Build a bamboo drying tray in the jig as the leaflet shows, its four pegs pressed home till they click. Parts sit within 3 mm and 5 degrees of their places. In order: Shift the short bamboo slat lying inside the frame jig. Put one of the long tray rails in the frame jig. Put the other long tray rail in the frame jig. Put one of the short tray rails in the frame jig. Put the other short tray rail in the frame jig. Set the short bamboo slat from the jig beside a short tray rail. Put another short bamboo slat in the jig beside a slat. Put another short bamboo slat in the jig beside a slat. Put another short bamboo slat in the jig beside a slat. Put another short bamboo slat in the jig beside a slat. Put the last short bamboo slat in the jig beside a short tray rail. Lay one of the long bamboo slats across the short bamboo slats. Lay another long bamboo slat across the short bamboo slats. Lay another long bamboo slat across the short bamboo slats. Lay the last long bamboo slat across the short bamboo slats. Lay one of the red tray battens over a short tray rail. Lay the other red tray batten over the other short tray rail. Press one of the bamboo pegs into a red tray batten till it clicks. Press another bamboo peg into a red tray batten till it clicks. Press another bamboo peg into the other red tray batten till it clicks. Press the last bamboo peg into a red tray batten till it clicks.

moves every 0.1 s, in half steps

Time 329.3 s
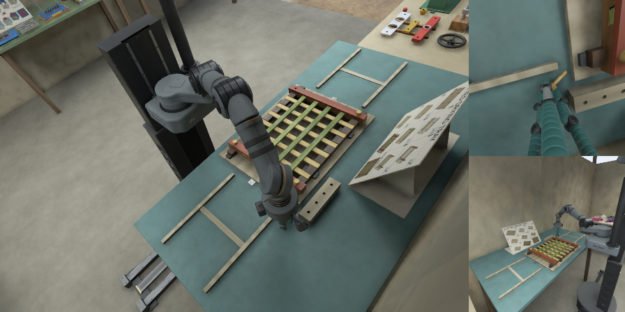C552 R503716341505600504526495596021e477615385

hold
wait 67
R500480500500496500500
R500458500500492500500
R500432502500482500500e495468514
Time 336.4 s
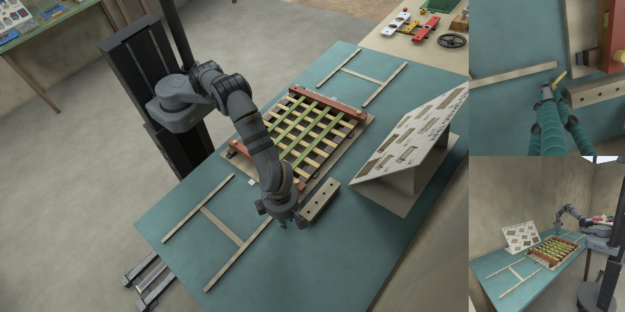C552 R503712341505600504523495597021e477612386

R500414506500472500500
R504408524502468500500
R506416545502464502500
R511438567500462502500
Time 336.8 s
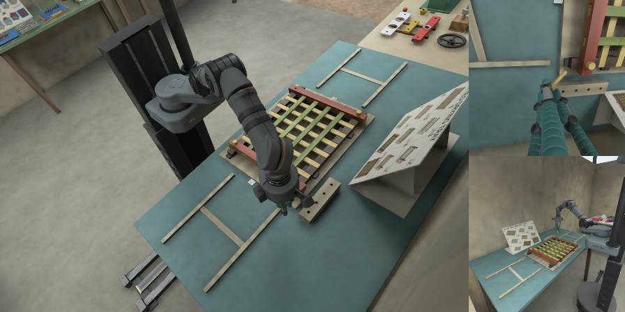C552 R503693346504600504499496600021e475600393

R515464586500462500500
R517484592502462500500
R515496589500462502500
R513500585498464502500
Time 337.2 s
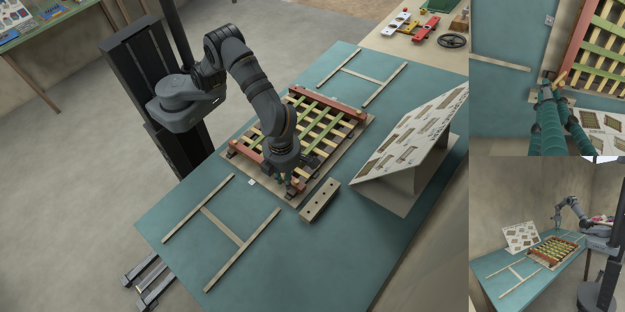C552 R507688365503600504471497596021e477591408

R513500585498464500500
R513500583498462498500
R514500579496462498500
R514500577496464498500
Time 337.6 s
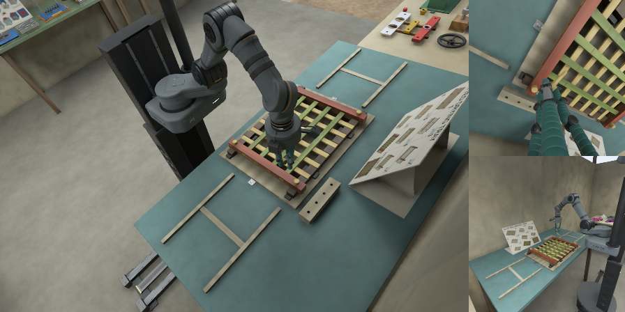C552 R509688381503600502448500585021e477585423

R514500577496464498500
R514500577495464494500
R514498575493466491500
R514498573493466491500
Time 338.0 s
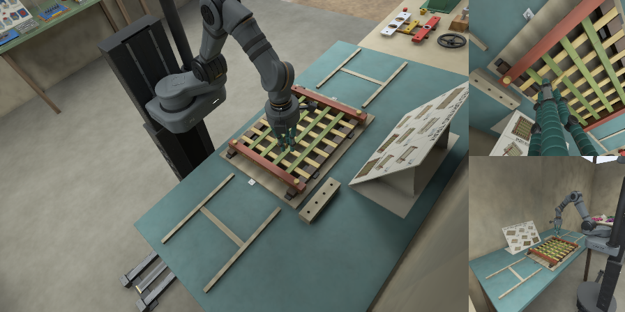C552 R513688401508600498424507565021e475580437

R514500573493466491500
R514500571493466487500
R514498571495468486500
R514498571495468484500
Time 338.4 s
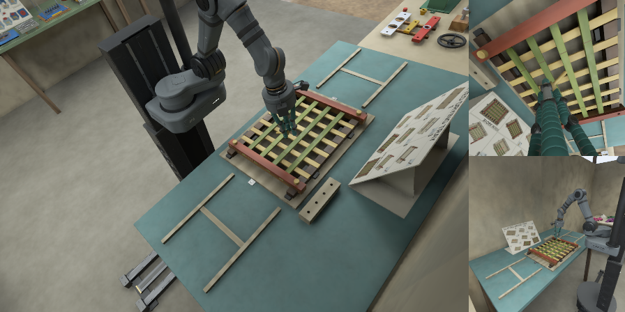C552 R516688417518598495411518542021e471576450

R516500570493468481500
R517500568495468482500
R515498567498470480500e477496540
R515498567498470478500
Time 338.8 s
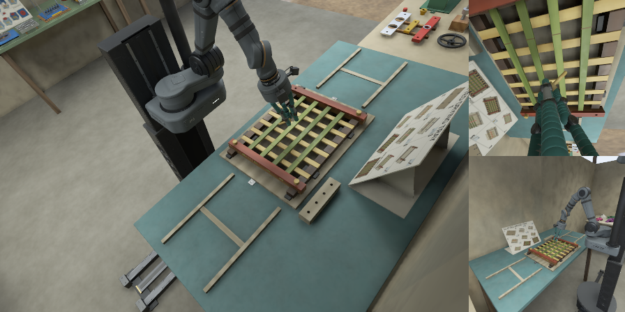C552 R520688432533594498407533519021e465574459

R513498567496472476500
R515498563498472474500
R515498563500472474500
R515496561500474472500
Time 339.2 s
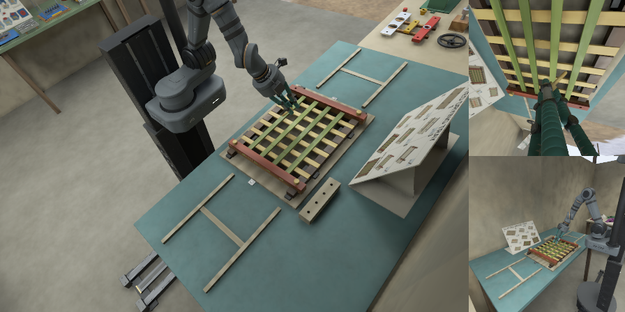C552 R522687445548588504412548502021e460576466

R515496561500476470500
R515496559502476470500e495518492
R513496559504476470500e510512479
R515496559506476470500e514520473
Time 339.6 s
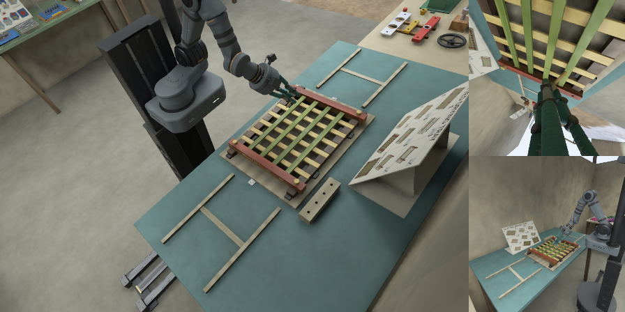C552 R525687459564575516426566487021e458580466

R513496559508476471500e519530465
R511496561510478471500e525534462
R513496561512480471500e534546457
R513496559514480471500e536550455
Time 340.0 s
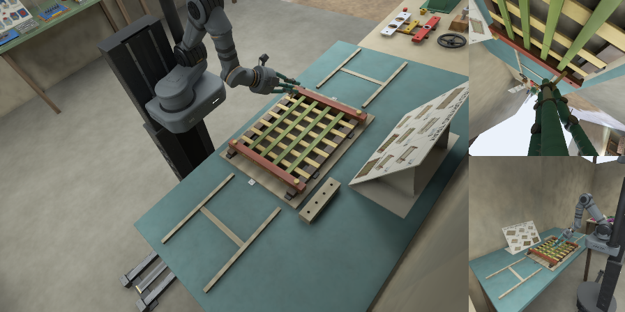C552 R528686474576556533447583481021e463587458

R511496561514478471500e540560453
R509498563517478469500e542570453
R509502561516480471500
R510506555516482473500e547584468
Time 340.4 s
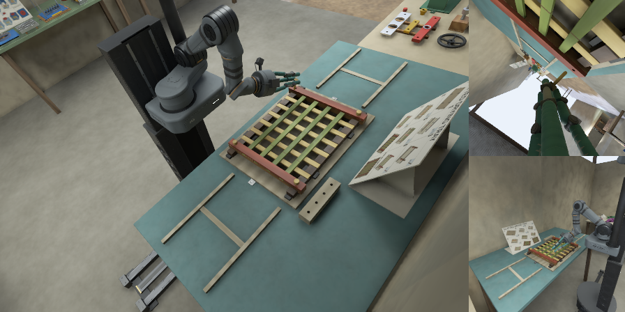C552 R530686487579534550469594485021e472601450

R506508549514486477500e548578472
R505514533511492487500e538558483
R500518520506494495500e523540490
R499512510e513524493
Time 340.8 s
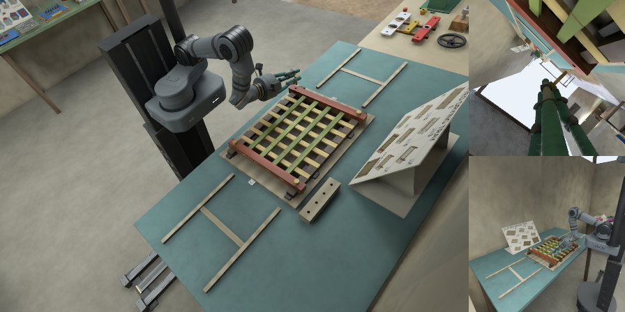C552 R532689495579521558481598491021e480615446

hold
hold
hold
hold
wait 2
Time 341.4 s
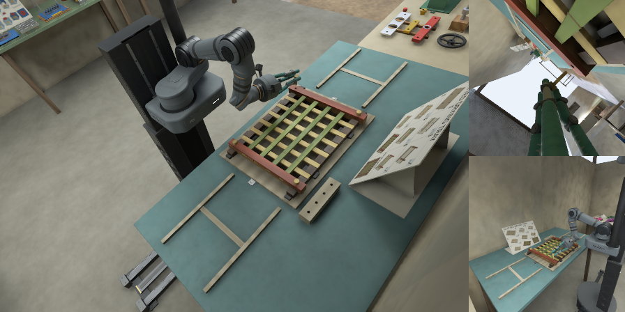C552 R532689495578521559481598491021e480616446

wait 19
R500502500
R498506500498500500500
R498510502
R498510502e506510495
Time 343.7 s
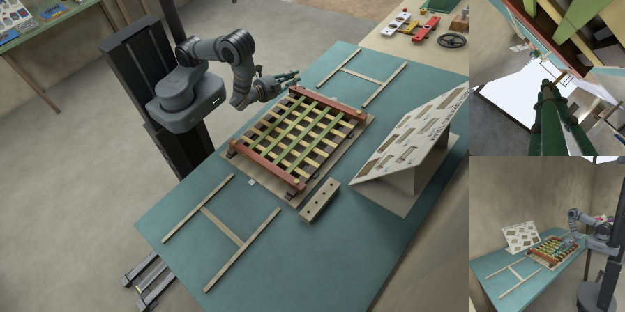C552 R531691496578521559481598490021e480617446

R498510500e509512489
R498510498e509514487
R500508500e509510491
R500506500
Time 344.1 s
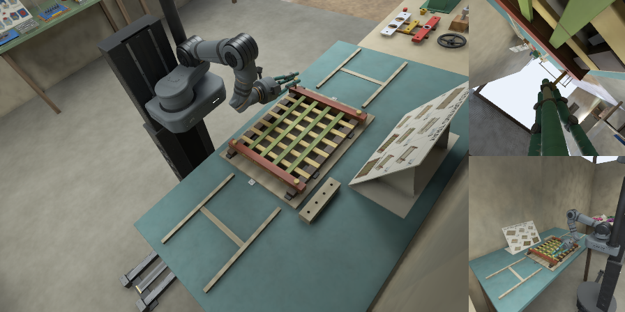C552 R531693495578521558481598490021e482619443

R500506502
R500506500
R500506500
R500506500
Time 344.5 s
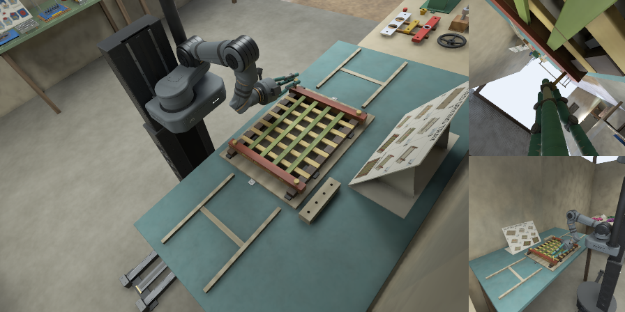C552 R531694495578521559481598490021e483621443

R500506500
R500506500
hold
hold
hold
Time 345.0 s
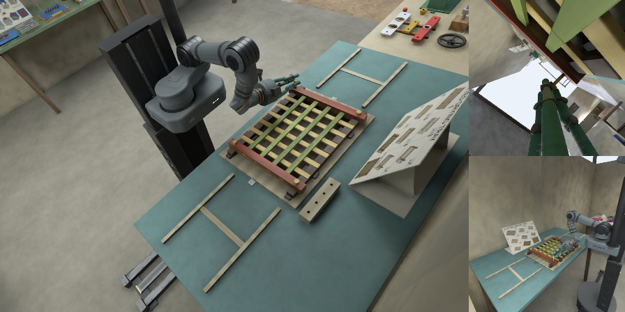C552 R531695495578521559481598490021e483622443

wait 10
R500502500
hold
R502504500
R500506500
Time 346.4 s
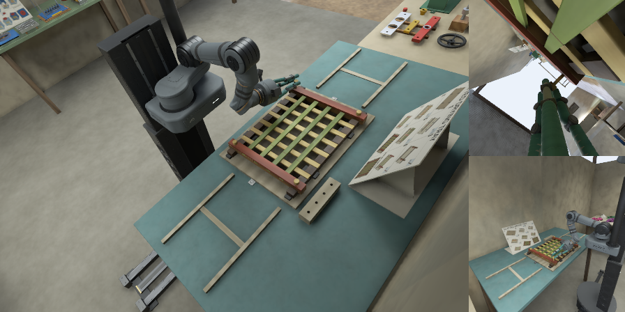C552 R531696496578521559481598490021e483622443

R500506500
R500508500
R500510500
R500512502
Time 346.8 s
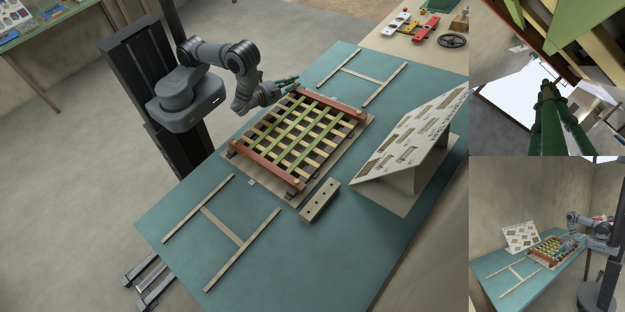C552 R531697495578521559482598490021e484624442

R500514502e509518493
R500514502e511516491
R500514500e507514493
R500516500e504512496
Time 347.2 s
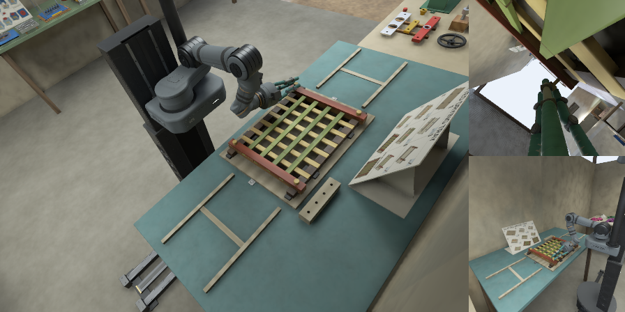C552 R531699495579520559483598491021e485628441

R500520502e504514498
R502522502e508516497
R502520500
R500516500498500502500
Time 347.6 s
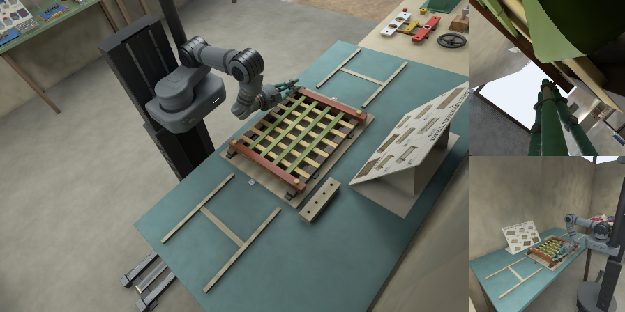C552 R531702495578520559482598490021e486631440

R500516500
R502516500
R502514500
hold
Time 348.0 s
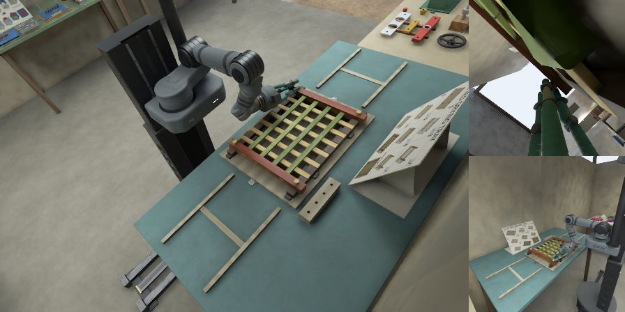C552 R531702496579519559483598490021e486632440

R502514500
hold
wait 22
R502508500498500506515
R502500500
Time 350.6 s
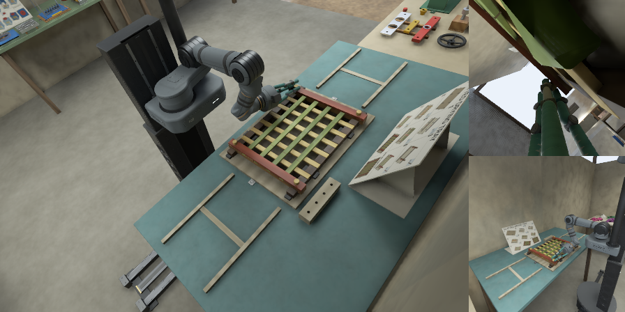C552 R531703496579520559483598490022e486632440

R502482500
R500462498498500502540
R493442485493500509537
R486430473489500517500e461366509
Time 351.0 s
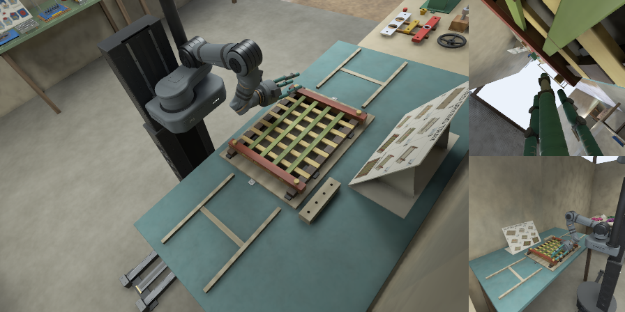C552 R531697495578523558480597488047e484620440

R483430466484498523500
R483436468482498525500e431354563
R488450473486500519500e430394569
R489464483491500509500e448440548
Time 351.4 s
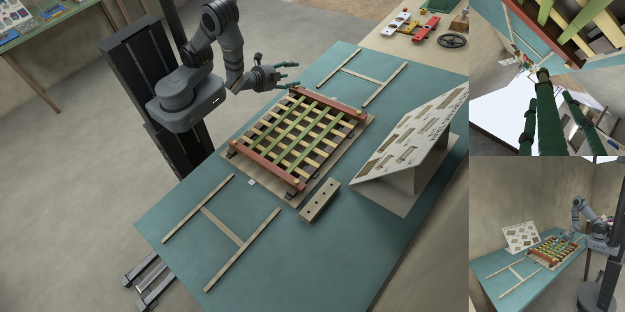C552 R527681487572544554463590476071e471590451

R497482488496500504500
hold
hold
hold
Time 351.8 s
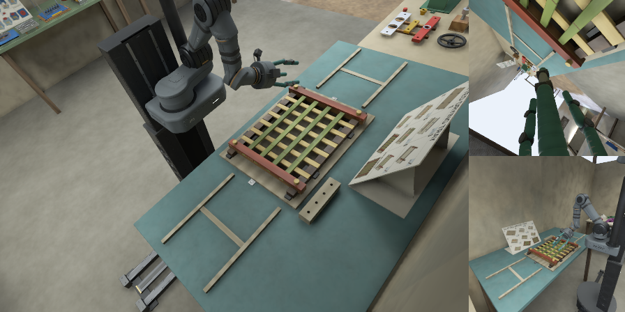C552 R527679486571547553461588474070e467586454

hold
hold
hold
hold
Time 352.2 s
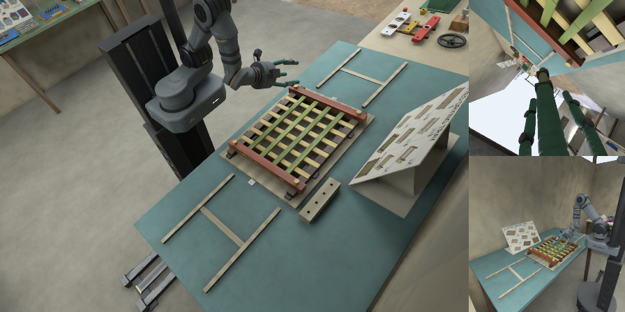C552 R527679486571547553461589474071e467586454

hold
hold
hold
hold
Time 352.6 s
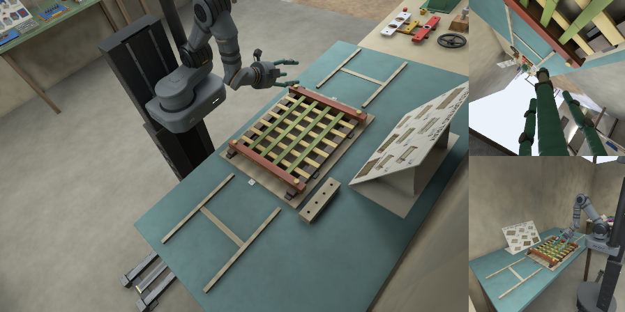C552 R527679486571546553461589474071e467586454

done
